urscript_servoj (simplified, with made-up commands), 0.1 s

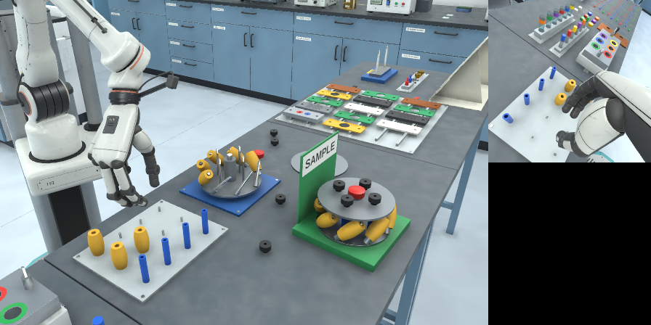R joints -17 7 110 -43 61 78, 599 108 109, 3 28 -96, 51 -83 -23, 39, tips 21 36 176, 33 97 178, 9 97 178, -14 57 94, -30 55 85. Torso joints 464. Camera 1399 -117 616, -75 45 -48, 53 85 -2
servoj([-0.2966, 0.1166, 1.9164, -0.7590, 1.0650, 1.3562])
rq_move(182)
set_thumb([0.021, 0.036, 0.176])
set_index([0.033, 0.097, 0.178])
set_middle([0.009, 0.097, 0.178])
set_ring([-0.014, 0.057, 0.094])
set_little([-0.030, 0.055, 0.085])
set_torso([0.464])

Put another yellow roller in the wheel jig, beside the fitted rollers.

servoj([-0.2504, 0.0432, 2.0417, -0.9117, 0.9437, 1.6070])
rq_move(183)
set_thumb([0.022, 0.037, 0.176])
